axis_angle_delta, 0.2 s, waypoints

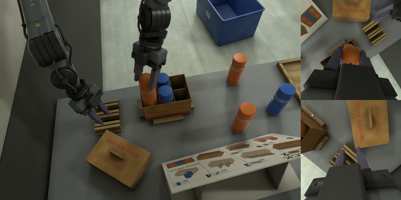R 650 -307 145, 21 27 -94, 78 -62 0, 30. L 598 -140 234, 26 -27 -93, -71 -70 0, 50. Base. Camera 1050 -127 819, -54 -1 -84, 14 98 -10

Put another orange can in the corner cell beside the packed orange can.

right position: 0.0 0.0 0.0
left position: 0.0 0.0 -3.3; rotation: -0.40 -0.90 0.18 0.1; gripper: 4.1
base: 0.0 0.0 0.0
